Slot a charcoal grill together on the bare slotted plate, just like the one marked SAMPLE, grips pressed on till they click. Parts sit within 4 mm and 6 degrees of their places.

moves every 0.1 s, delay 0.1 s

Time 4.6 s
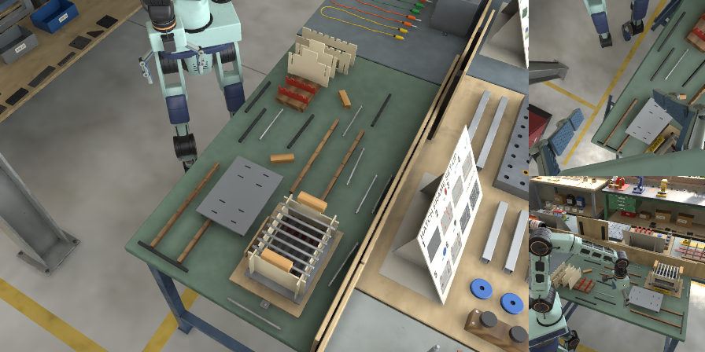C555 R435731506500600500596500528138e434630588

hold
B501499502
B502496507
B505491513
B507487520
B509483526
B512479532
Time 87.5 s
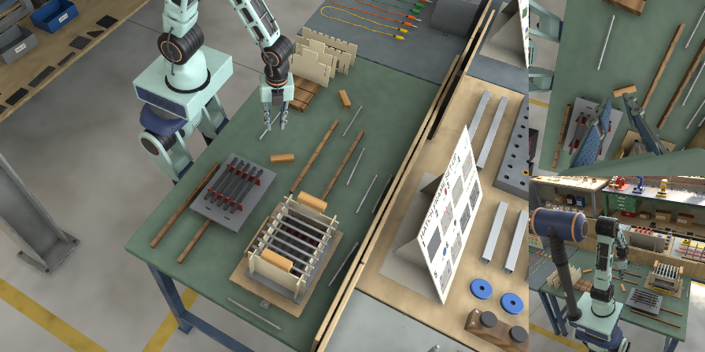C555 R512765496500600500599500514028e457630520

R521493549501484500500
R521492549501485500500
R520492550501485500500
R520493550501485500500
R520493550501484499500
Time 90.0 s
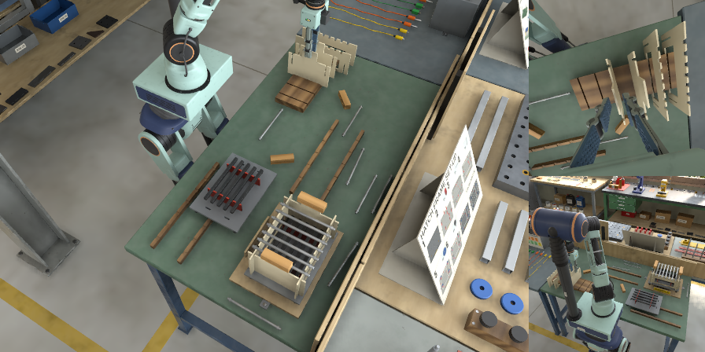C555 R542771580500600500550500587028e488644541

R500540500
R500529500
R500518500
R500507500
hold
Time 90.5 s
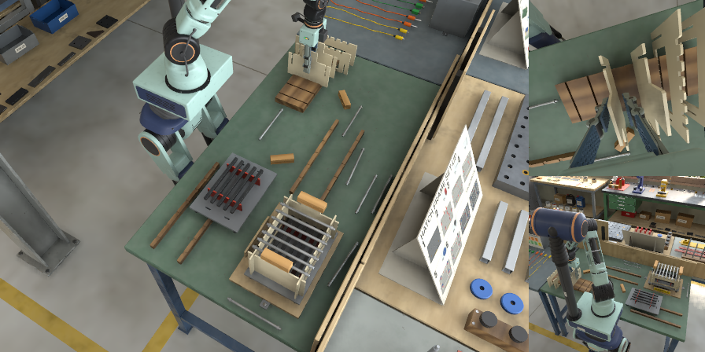C555 R542784580500600500550500587028e495650543

hold
R500499500500500500472
hold
hold
hold
hold
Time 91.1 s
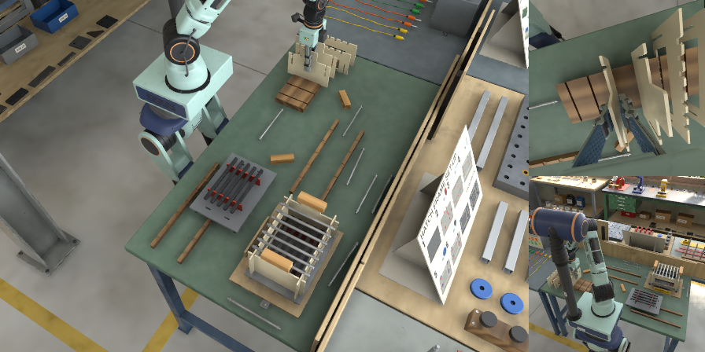C555 R542784580500600500550500587004e495650543

hold
R500499500
R500492500
R500481500
R499465495
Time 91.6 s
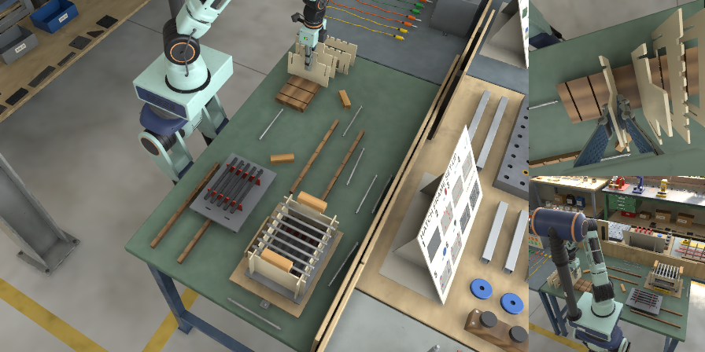C555 R542782580500600500550500587003e493648542

R497456486
R493464470
R490479456
R489491449
R488494448
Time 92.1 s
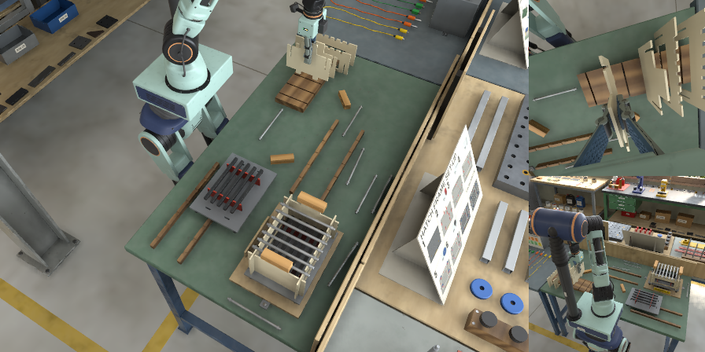C555 R539767565501600501549499587003e480638532

R487496449
R485496447
R484496448499500501500
R484496449
R483496450
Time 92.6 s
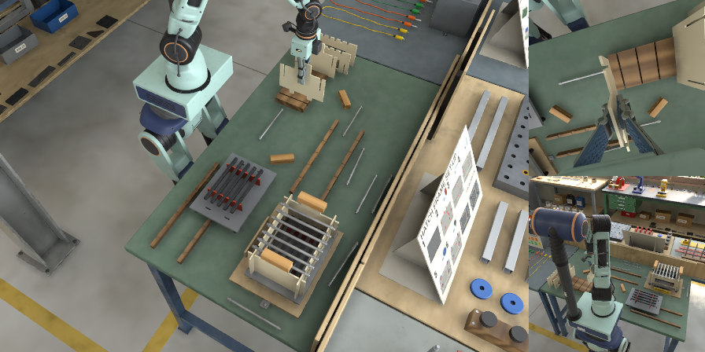C555 R532766537500600500549499587003e469633524

R482496449
R481496450
R480496450
R479495451498501501500
R478496452
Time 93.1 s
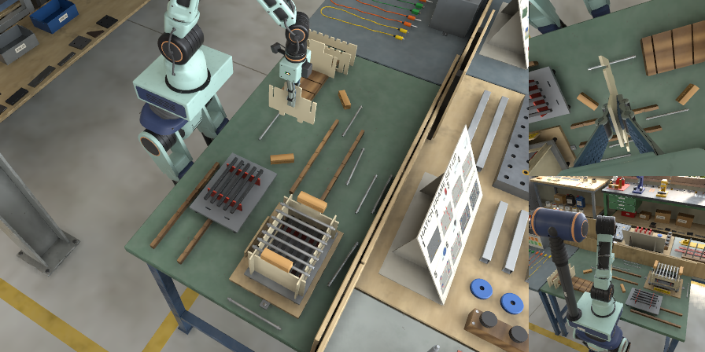C555 R522764510500600500549500587003e460631519

R477496451
R476496452
R475496453
R474496453
R473495454
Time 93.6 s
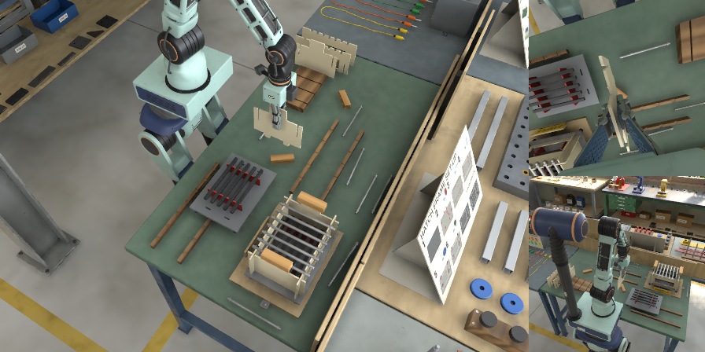C555 R509763483500600499550501587003e455631515

R471496455
R470496455
R470496456499500501500
R469496457
R468496458
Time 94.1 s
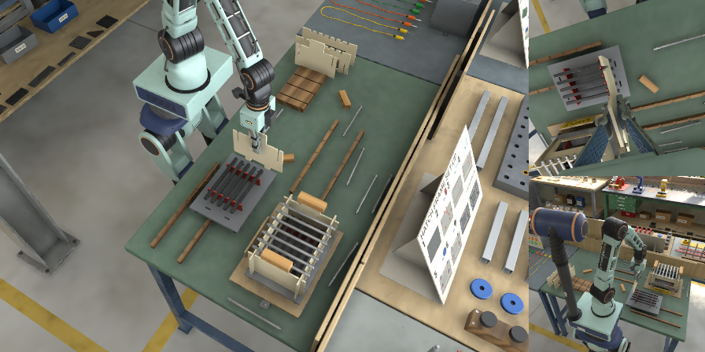C555 R493762459499600499550501587003e453631508

R466496459
R465496459
R464495459498500501500e491504483
R464498462
R468509468
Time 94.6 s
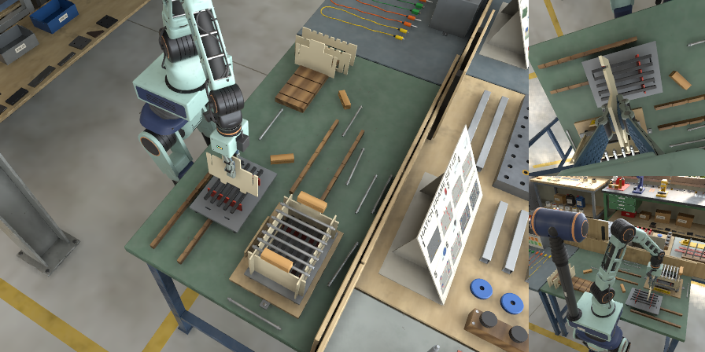C555 R474761436499600498550503587003e449634498

R475521475
R486524486
R495519495
R500509501
R501502501
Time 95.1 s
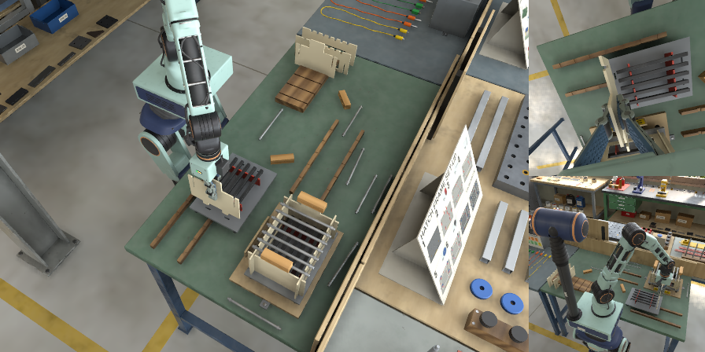C555 R465771427499600497550503587003e450638488

hold
hold
R500503501
R500509501
R500512501499500499500
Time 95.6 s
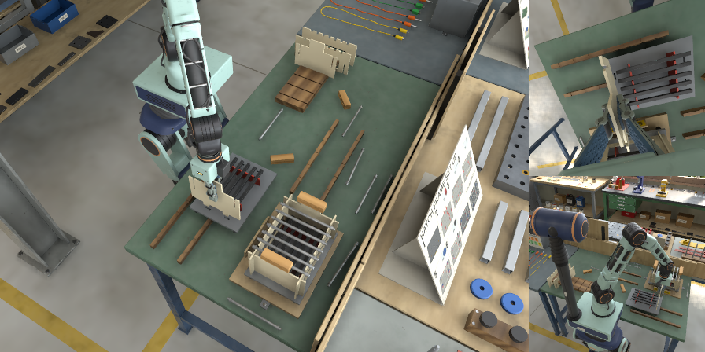C555 R465773427498600497550503587003e451639487

R500510502
R500506502
R501503500
R501500501
R502499503
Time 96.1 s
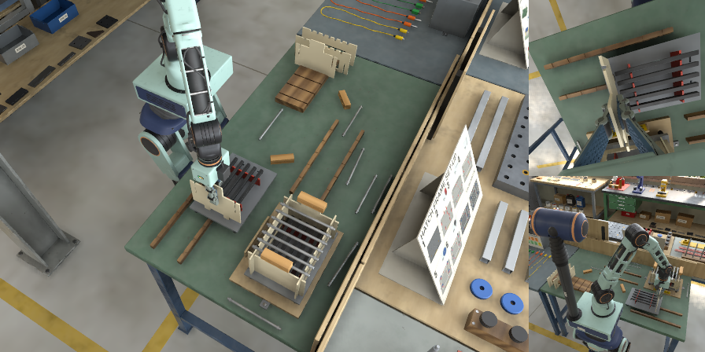C555 R465778428499600496550504587003e451640485

R502499505
R502500505
R502499504
R502500503
R500500501503500499500
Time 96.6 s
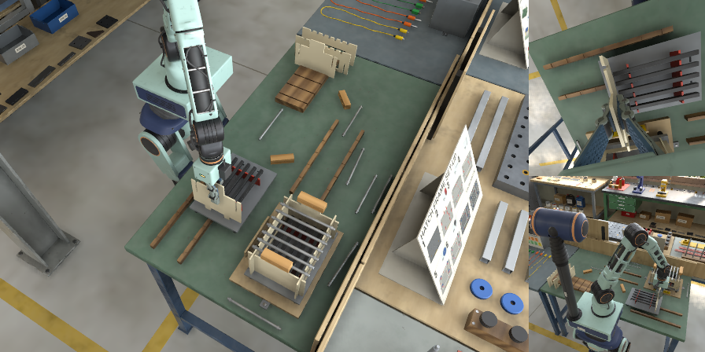C555 R466778429499600494550506586003e452640486

R499501499
R498502497504500498500
R498502497503500498500
R499501498
hold
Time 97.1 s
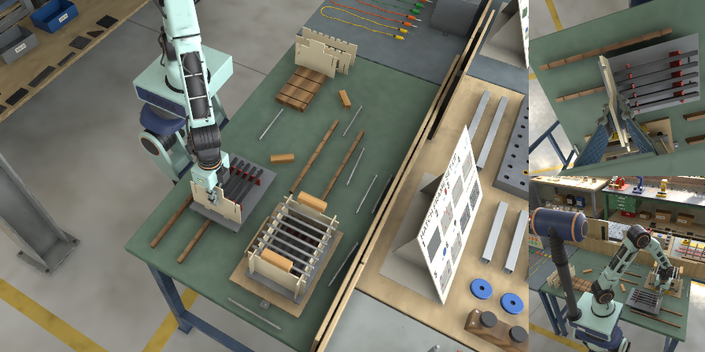C555 R465780427501600500550500587003e450642482

hold
R500500499
R500503499
R500504500
R500505500500500500510
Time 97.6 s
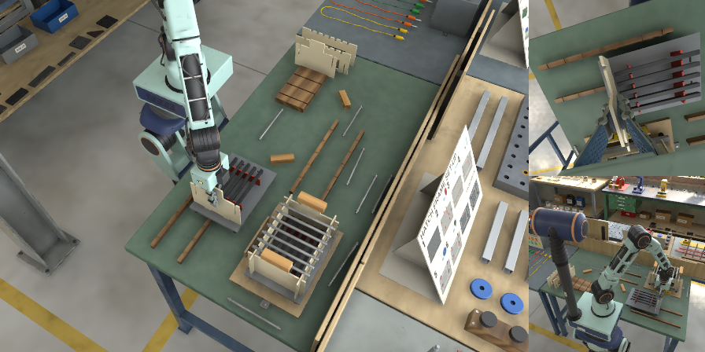C555 R465781427501600499550500587003e451643481

R500503500500500500504
R500500500
R500491501
R500480501
R499465501
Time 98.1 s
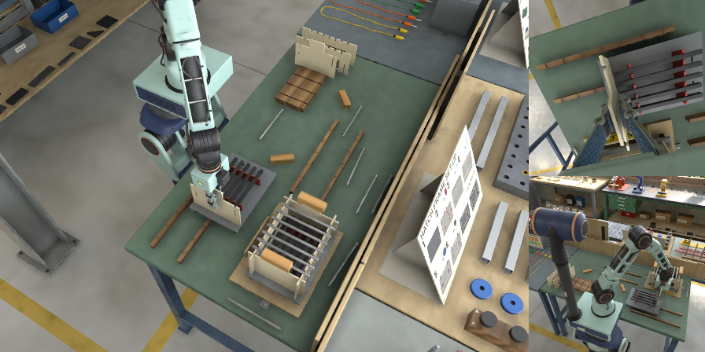C555 R465779427501600499550500587010e450641483

R499453500
R500447500
R502446502
R509451511
R517460521501500500518
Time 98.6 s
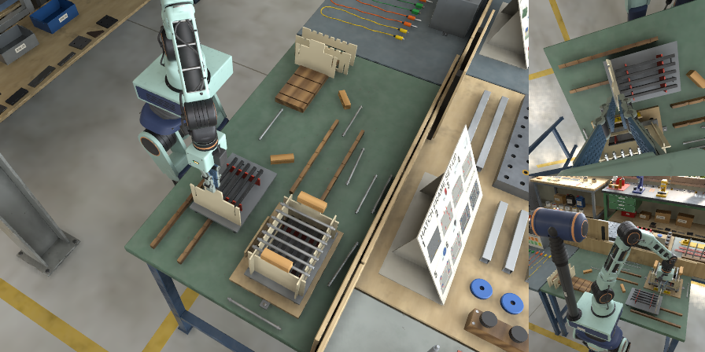C555 R466753428501600499550501587010e446633501

R527479531
R534494539
R536502542
R536503544
R533502544
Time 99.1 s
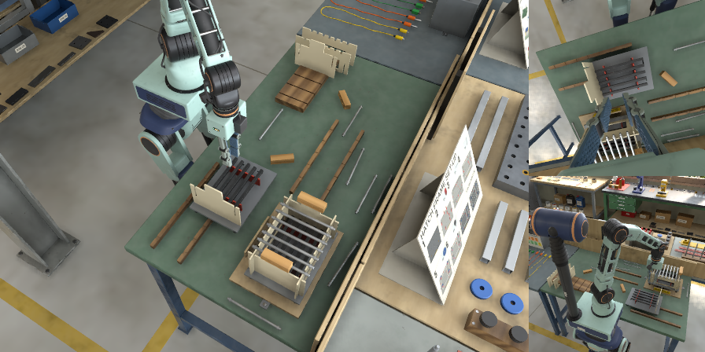C555 R482746447500600499550501587028e445629514

R533502546
R531502545
R530502546
R530503548
R529502548
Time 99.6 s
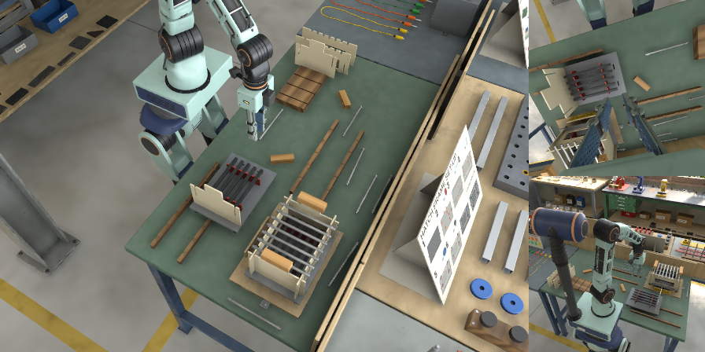C555 R498747472500600499550501587028e445628523

R528502548
R528502548
R527503549
R526503549
R525502549
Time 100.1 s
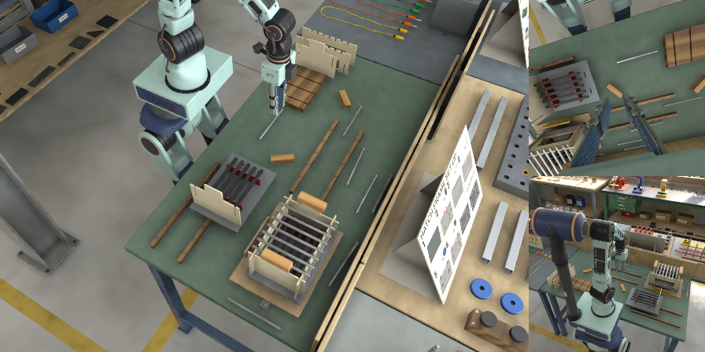C555 R513748498500600499550501587028e446628526

R525502550
R524502550
R524502551
R522502550
R522502551
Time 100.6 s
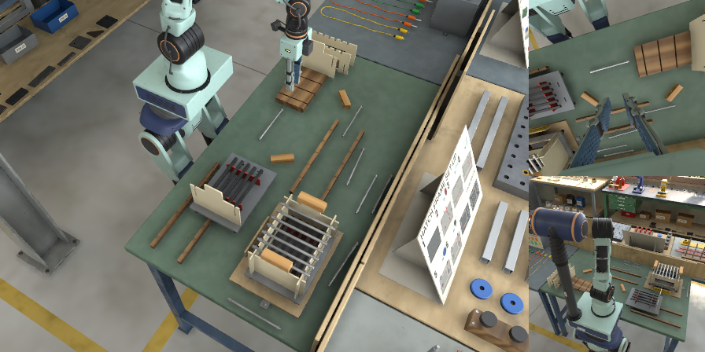C555 R526749526500600499550501587028e455629525

R522503552
R520503551
R520502552e529510500
R520502553e531511502
R519502551
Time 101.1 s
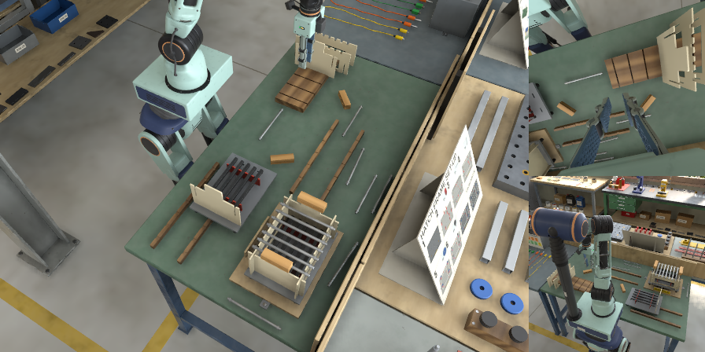C555 R537751554500600499550501587028e471634525

R518502552
R517503553
R517503552
R517505551
R515509546
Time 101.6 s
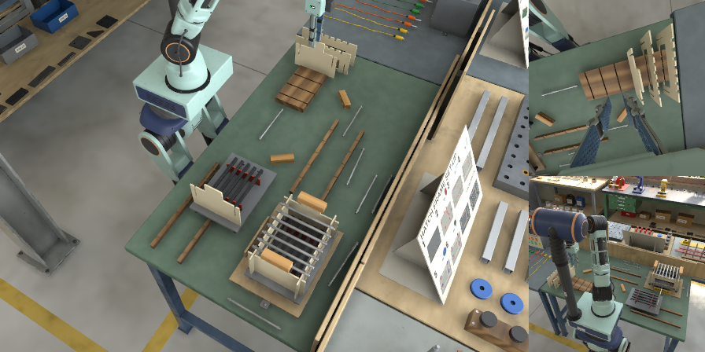C555 R546752583500600499550501587028e488643535

R509515529
R504518513
R502512502
hold
hold
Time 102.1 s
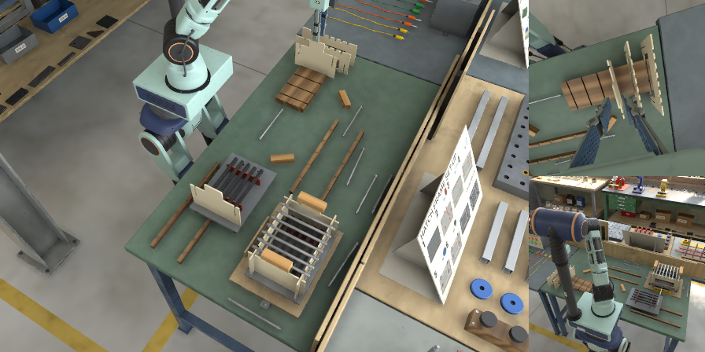C555 R550759593500600500550500587028e494648539

hold
R499507499
R499517499
R499531500
R500541500e518516502
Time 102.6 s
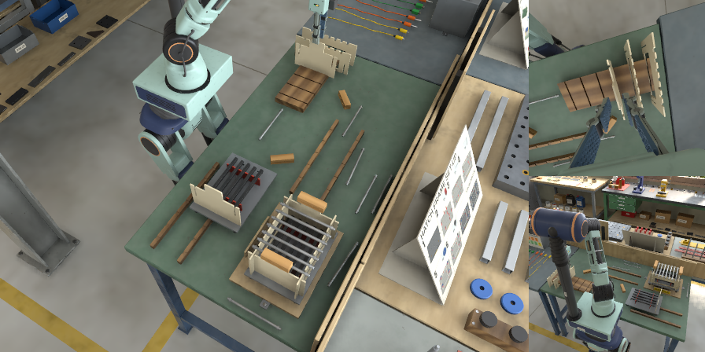C555 R550763593501600500550500587028e496650540

R500544500501499500500e519518503
R500540500e516517505
R500527500
R500516500
R500508499
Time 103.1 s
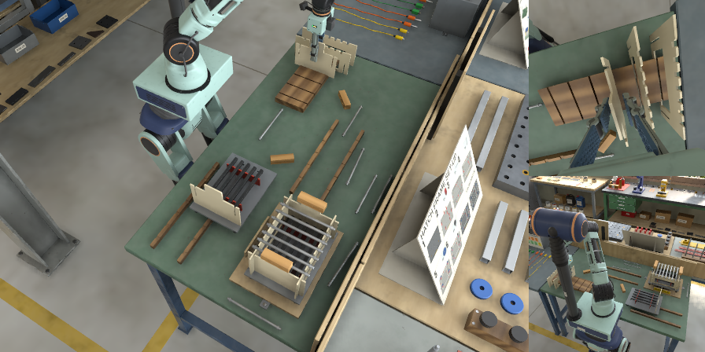C555 R550783593500600501549500587028e504658542

hold
hold
R499499500500500500472
hold
R500500500
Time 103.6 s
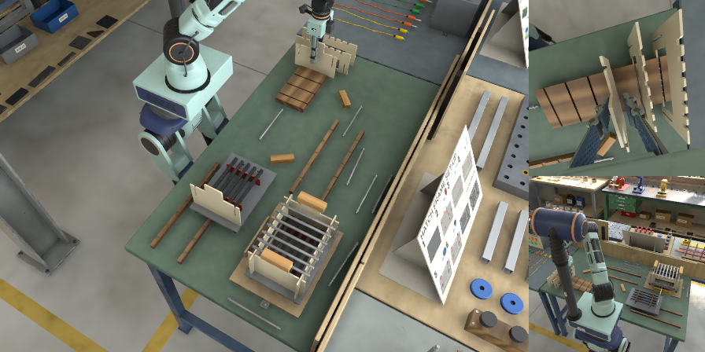C555 R549784593500600501549499587023e504658543

hold
hold
hold
R500499500
R500491500
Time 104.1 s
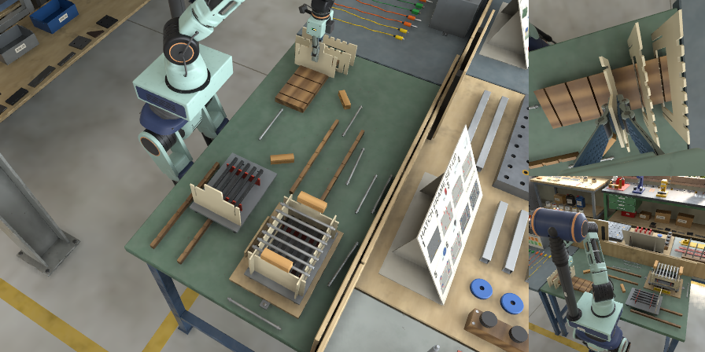C555 R549784593500600501549499587003e504658542

R500480499
R498464493
R495454484
R489464468
R484481454
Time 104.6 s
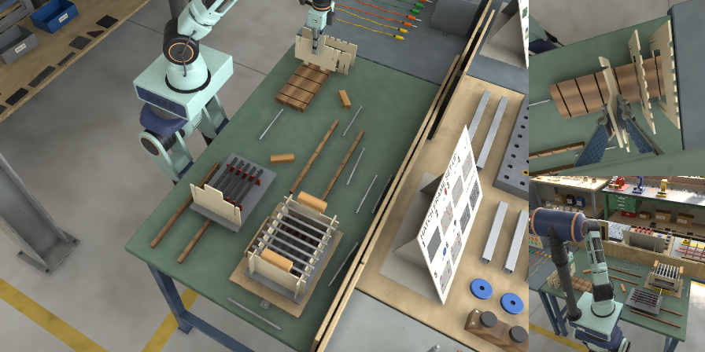C555 R548769588501600501549499587003e494648536

R482494448
R482496447e477484474
R481497447
R480498446500501500500
R479497447
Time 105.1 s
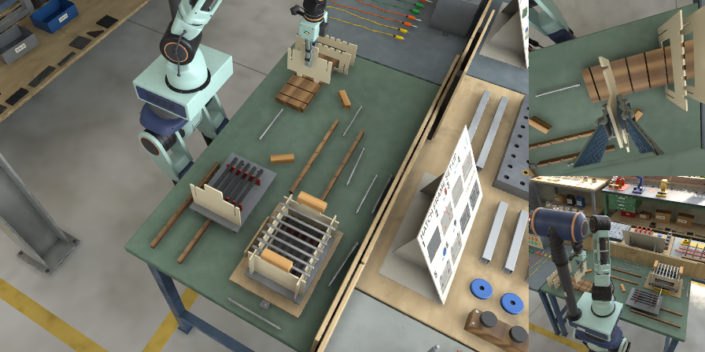C555 R538767560501600502549498587003e480638523

R479497448
R479497448
R479497449
R477497449500500501500
R476497449
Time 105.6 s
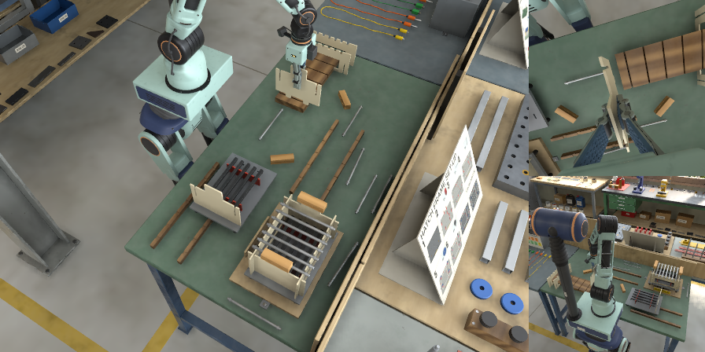C555 R527766532501600502550497587003e465633517

R475498449
R475497449
R475497451500500500500
R473497451
R472497452
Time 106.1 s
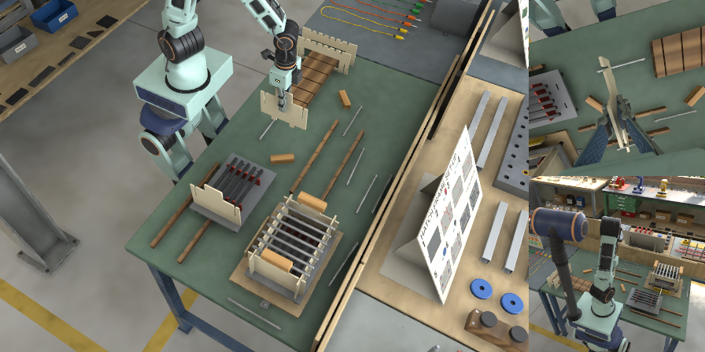C555 R514766504501600503550496587003e454630515

R470497453
R468497453
R468498455
R467500458500500500500
R470504463e492503485
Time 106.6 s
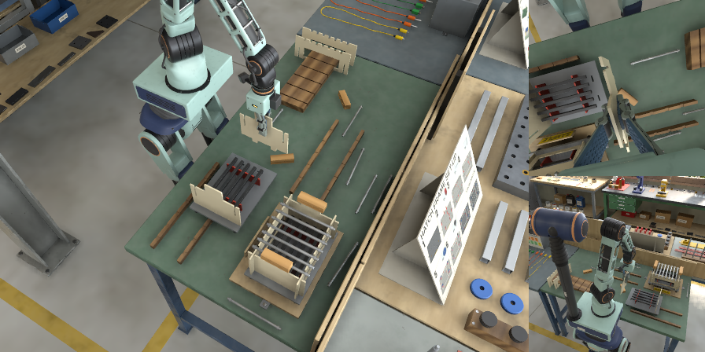C555 R497765479502600503550496587003e449630512

R481511477
R492515491
R499511500
hold
hold
